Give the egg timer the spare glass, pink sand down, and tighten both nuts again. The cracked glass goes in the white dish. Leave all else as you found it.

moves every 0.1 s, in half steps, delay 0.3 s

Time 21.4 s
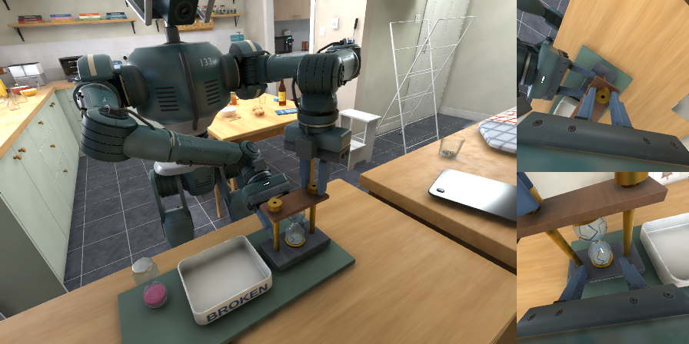C529 R510598355542554427413501450060e428537360 L522572356500600499583500444025e552522425

L500500500502378500500
L500500500502380500500
L500500500502378500500e498488500
L500500500502382500500
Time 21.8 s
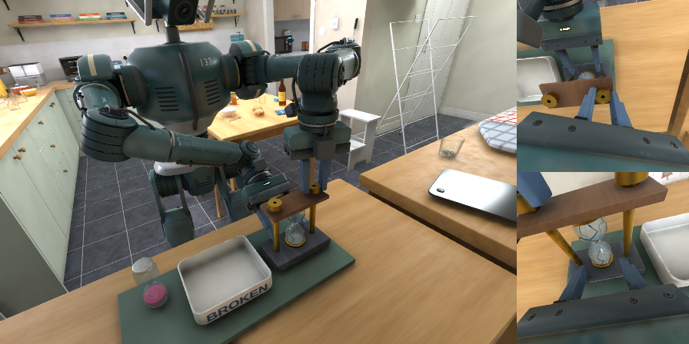C529 R510598355542554427413501450060e428537360 L522572356500600499596500528025e552521425

L500500500502382500500
L500500500502380500500
L498500500502378500500
L498500500502380500500
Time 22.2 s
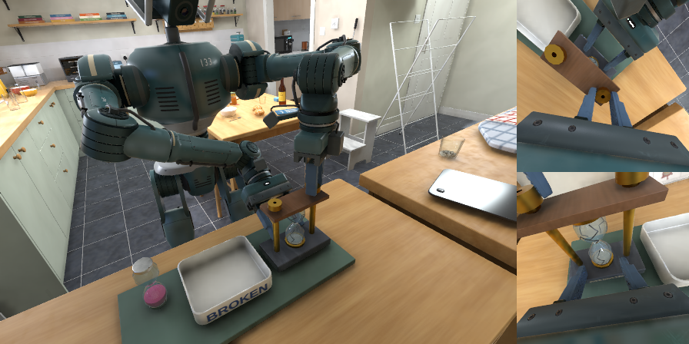C529 R510598355542554427413501450060e428537360 L522572357500600499539501592025e552520426

L498500500502380500500
L498500498502406500500
L498500498502452500500
hold
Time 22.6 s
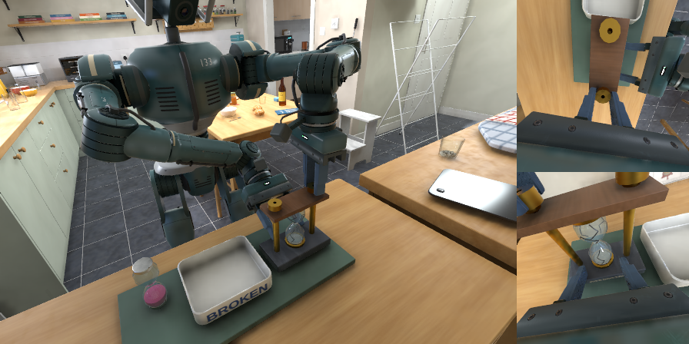C529 R510598355542554427413501450060e428537360 L522572357500600499453500588025e552519426

hold
L500502498500500502510
L500502498500508502500
L500502498500550502500
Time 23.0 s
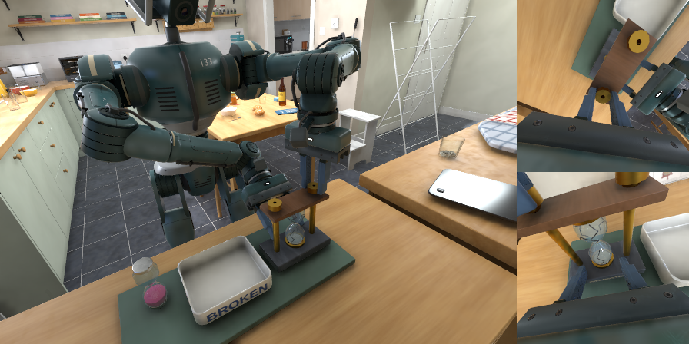C529 R510598355542554427413501450060e428537360 L522572357500600500427500569025e552518425

L500502498500594500500
L502502498500616500500e500502500
L500502500500620500500
L502502500500622500500
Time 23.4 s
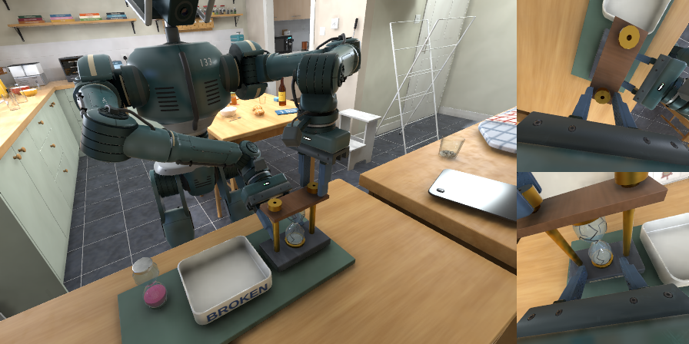C529 R510598355542554427413501450060e428537360 L522572357500600500455500589036e552519425

L502502498500620500500
L502502498500622500500
L500500498500622502500
L500500498500622502500
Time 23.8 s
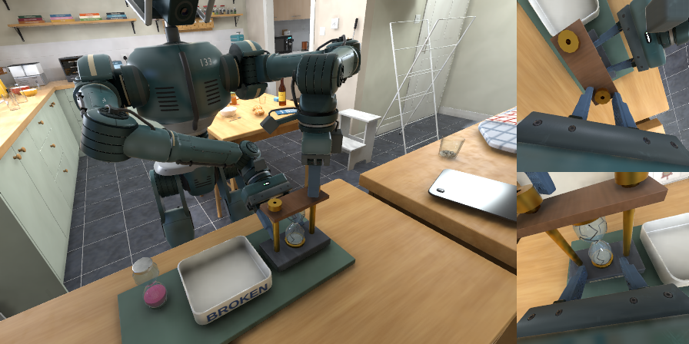C529 R510598355542554427413501450060e428537360 L522572357500600500541500591036e552520425

L500502498498620500500
L500502500498618500500
L502502500500620500500e500498500
L502502498500622500500
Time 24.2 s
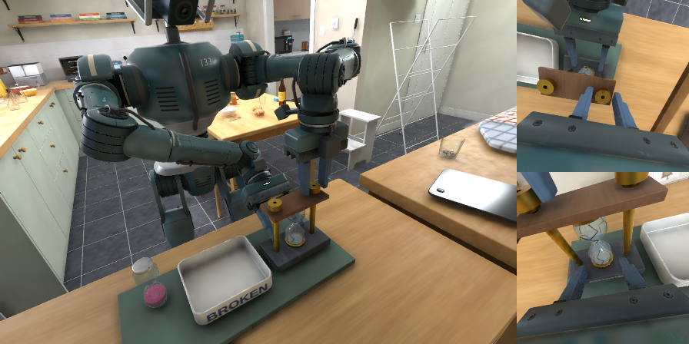C529 R510598355542554427413501450060e428537360 L522572357500600500597500526036e552521425

L500500498500620502500
L500500498500620502500
L502502498500620500500
L502502498500620500500
